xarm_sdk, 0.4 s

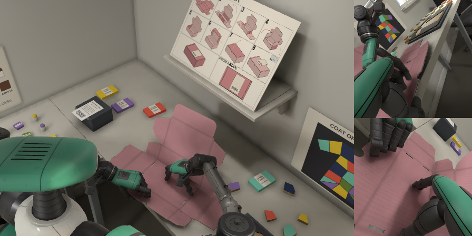R 531 -37 818, 2 -3 -100, 13 99 -2, 96, tips 15 -12 123, 24 105 125, 6 109 125, -10 40 66, -22 39 60. L 405 44 810, 16 -37 -92, -35 85 -40, 23, tips 17 -20 107, 17 -73 107, 6 -43 74, -10 -40 66, -21 -39 60. Base. Camera -201 -534 1972, 60 42 -68, 57 -82 0
right.set_servo_cartesian([531.2, -36.6, 817.6, -178.6, 1.1, 172.6])
right.set_gripper_position(850)
right.move_thumb(14.7, -11.8, 123.1)
right.move_index(23.6, 104.7, 124.7)
right.move_middle(6.0, 109.4, 124.6)
right.move_ring(-9.8, 39.9, 66.0)
right.move_little(-21.7, 38.6, 59.5)
left.set_servo_cartesian([404.9, 43.6, 809.6, -156.4, 0.4, -157.2])
left.set_gripper_position(202)
left.move_thumb(17.4, -20.2, 107.0)
left.move_index(16.7, -72.5, 107.5)
left.move_middle(6.2, -43.4, 74.1)
left.move_ring(-9.8, -40.3, 66.2)
left.move_little(-21.4, -39.1, 59.6)
base.move(0.0, 0.0, 0.0)

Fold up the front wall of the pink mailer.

right.set_servo_cartesian([528.2, -42.1, 805.5, -175.8, 0.3, 172.9])
right.set_gripper_position(786)
right.move_thumb(14.6, -11.8, 123.1)
right.move_index(23.7, 106.2, 124.5)
right.move_middle(7.6, 89.8, 127.6)
right.move_ring(-9.8, 39.9, 65.9)
right.move_little(-21.5, 38.6, 59.4)
left.set_servo_cartesian([424.9, 45.5, 834.3, -166.4, 0.1, -145.6])
left.set_gripper_position(188)
left.move_thumb(15.9, -21.8, 106.2)
left.move_index(16.0, -72.7, 107.7)
left.move_middle(6.2, -43.4, 74.2)
left.move_ring(-9.8, -40.3, 66.3)
left.move_little(-21.0, -39.0, 58.9)
base.move(-0.1, -0.1, 0.0)
